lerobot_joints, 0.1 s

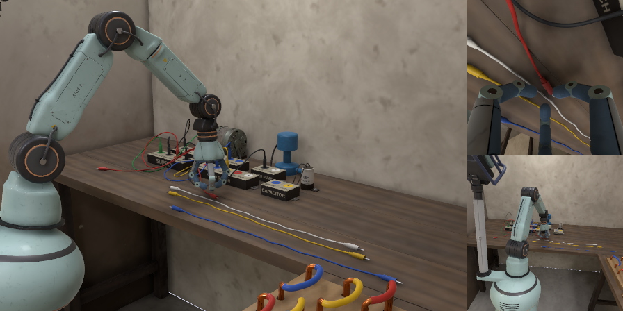R joints 16 19 106 -5 44 59, 428 -159 29, -3 -11 -99, 32 -94 9, 28, tips 0 -22 133, 19 11 133, -19 11 132. Torso joints 134. Base. Camera -681 -1248 560, 72 64 -26, 67 -74 -1
{"j1.pos": 16.5, "j2.pos": 19.4, "j3.pos": 105.5, "j4.pos": -4.7, "j5.pos": 43.9, "j6.pos": 58.8, "grip.pos": 20, "thumb_x.pos": 0.0, "thumb_y.pos": -22.4, "thumb_z.pos": 133.1, "index_x.pos": 18.7, "index_y.pos": 11.1, "index_z.pos": 132.7, "middle_x.pos": -19.0, "middle_y.pos": 11.0, "middle_z.pos": 132.4, "t1.pos": 133.8, "forward.pos": 0.0, "left.pos": 0.0, "turn_left.pos": 0.0}

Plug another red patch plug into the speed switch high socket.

{"j1.pos": 15.6, "j2.pos": 22.0, "j3.pos": 105.8, "j4.pos": -5.1, "j5.pos": 40.9, "j6.pos": 60.1, "grip.pos": 20, "thumb_x.pos": 0.0, "thumb_y.pos": -22.3, "thumb_z.pos": 133.2, "index_x.pos": 18.9, "index_y.pos": 11.3, "index_z.pos": 132.8, "middle_x.pos": -18.6, "middle_y.pos": 11.4, "middle_z.pos": 132.7, "t1.pos": 133.8, "forward.pos": 0.0, "left.pos": 0.0, "turn_left.pos": 0.0}
